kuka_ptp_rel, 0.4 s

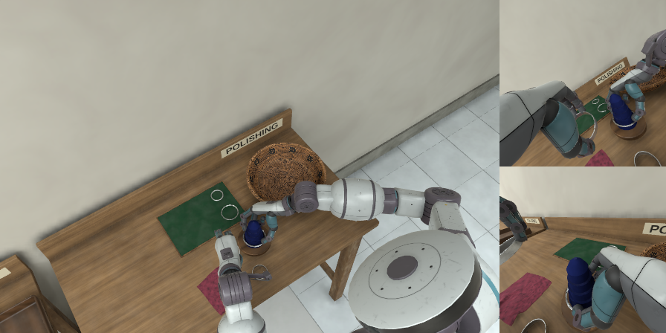R joints 52 46 -51 110 60 -44 46, 639 -48 50, -18 60 -78, 97 24 -4, 42, tips 22 16 146, 22 101 145, 9 56 78. L joints 26 15 -12 137 18 -80 10, 589 89 174, 30 -19 -94, -89 29 -34, 63, tips 22 -15 153, 30 -98 155, 5 -99 154. Torso joints 504. Base. Camera -5 421 1619, 46 -34 -82, -63 -78 -4

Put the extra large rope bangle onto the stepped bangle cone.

R: PTP_REL {A1 1.17, A2 -1.11, A3 -1.24, A4 1.72, A5 -8.39, A6 -5.48, A7 3.32}
R: GRIP(26.5)
L: PTP_REL {A1 -0.01, A2 0.02, A3 0.04, A4 -0.02, A5 0.05, A6 0.03, A7 -0.01}
L: GRIP(47.6)
